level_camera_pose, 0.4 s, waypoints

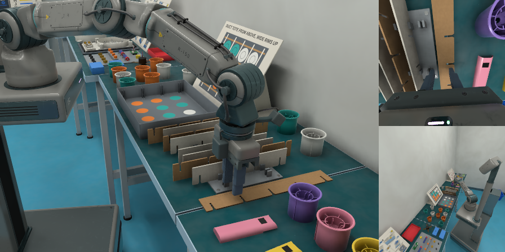R 89 444 654, -2 100 4, 36 4 -93, 35. Base. Camera 1236, 0 43 90, 100 1 0
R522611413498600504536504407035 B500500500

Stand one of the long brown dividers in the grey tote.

R523609411500600499536499407064 B500500498
